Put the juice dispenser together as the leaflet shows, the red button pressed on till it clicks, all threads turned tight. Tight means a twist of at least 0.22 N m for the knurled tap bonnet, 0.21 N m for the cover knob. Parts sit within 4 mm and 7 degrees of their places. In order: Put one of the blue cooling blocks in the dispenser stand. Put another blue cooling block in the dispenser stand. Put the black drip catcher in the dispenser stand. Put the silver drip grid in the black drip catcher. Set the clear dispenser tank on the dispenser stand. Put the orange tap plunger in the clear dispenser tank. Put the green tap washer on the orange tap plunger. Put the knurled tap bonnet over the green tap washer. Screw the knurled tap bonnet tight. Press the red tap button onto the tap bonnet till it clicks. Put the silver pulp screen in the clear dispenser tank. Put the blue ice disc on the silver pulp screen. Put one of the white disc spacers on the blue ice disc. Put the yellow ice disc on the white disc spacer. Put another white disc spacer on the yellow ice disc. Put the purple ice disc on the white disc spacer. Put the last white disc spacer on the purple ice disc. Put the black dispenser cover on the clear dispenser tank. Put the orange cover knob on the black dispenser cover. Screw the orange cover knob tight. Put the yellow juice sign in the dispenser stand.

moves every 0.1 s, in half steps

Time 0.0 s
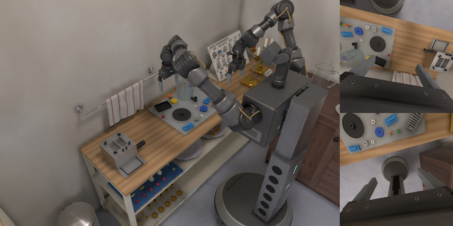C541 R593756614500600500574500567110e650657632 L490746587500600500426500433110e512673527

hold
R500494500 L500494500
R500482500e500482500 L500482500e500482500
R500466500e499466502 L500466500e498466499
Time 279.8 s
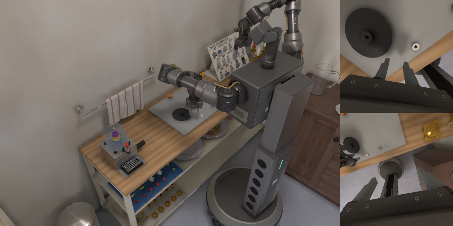C541 R606733643500600500580500560110e667642654 L532824608500600500598500478038e492719580

L562528537501522498500
L548522530500518500500
L533516522500514500500
L524510514502510501500
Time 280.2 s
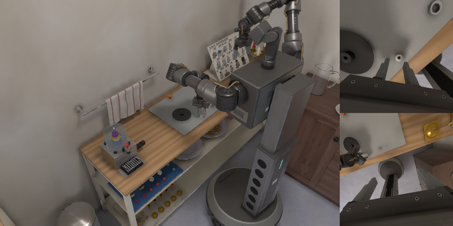C541 R606733643500600500580500560110e667642654 L543829615500600499593499464038e501724588

L514506507
hold
hold
hold
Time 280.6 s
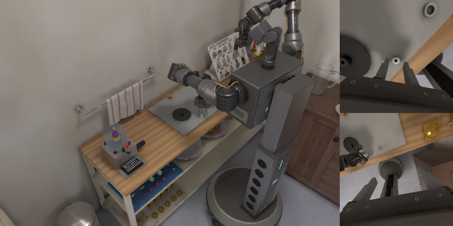C541 R606733643500600500580500560110e667643654 L545830616500600500593500462038e503725589

hold
hold
hold
L499512502
L497526501
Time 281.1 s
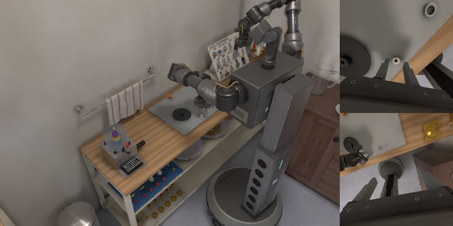C541 R606733643500600500580500560110e667643654 L545831616500600500593500462038e503725589

L498526499
L500518500
L502508501
hold
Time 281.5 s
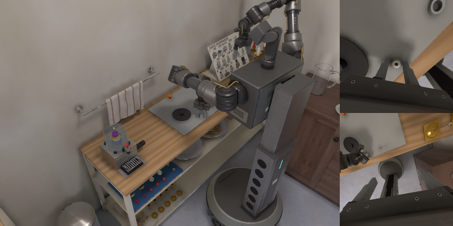C541 R606733643500600500580500560110e667643654 L545835616500600500593500462038e504729589

L500500500
L500500500500500500495
hold
hold
L500500500500500500495
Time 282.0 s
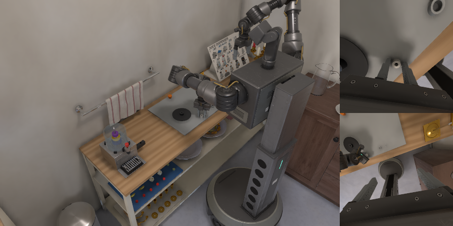C541 R606733643500600500580500560110e667643654 L545835616500600500593500462033e504729589

L500500500500500500495
L500500500500500500495
L500500500500500500495
L500500500500500500495
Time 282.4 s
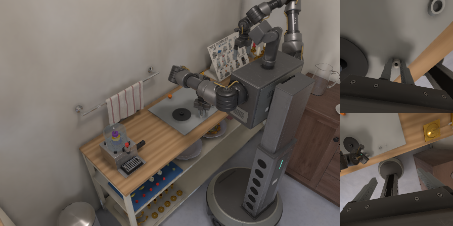C541 R606733643500600500580500560110e667643654 L545835616500600500593500462023e504729589

L500500500500500500495
hold
L500500500500500500495
hold
hold
L500500500500500500504
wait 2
L495474497500498500500
L487450491500496500500e480456491
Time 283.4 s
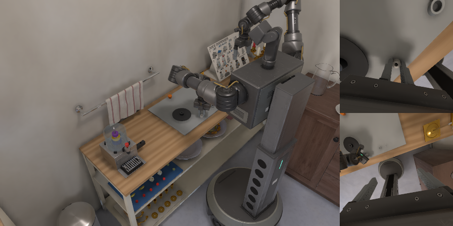C541 R606733643500600500580500560110e667643654 L545835616500600500593500462021e503727589

L459440475500486500500e454448469
L431444456498474499500e431454444
L414452445498468499500e421456428
L409458441500466500500e424458423
